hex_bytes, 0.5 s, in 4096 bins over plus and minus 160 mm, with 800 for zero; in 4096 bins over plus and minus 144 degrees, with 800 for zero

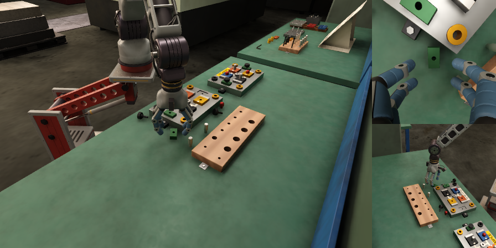R -35 453 566, 0 100 1, 100 0 -1, 60, tips 18 -38 146, 18 38 147, -18 38 147, -18 -38 147. Base. Camera 503, 1 61 79, 100 -2 0

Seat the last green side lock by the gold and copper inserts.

7F07FA99780080080FCB68008DB80180071C8018007208018008E4801800800800
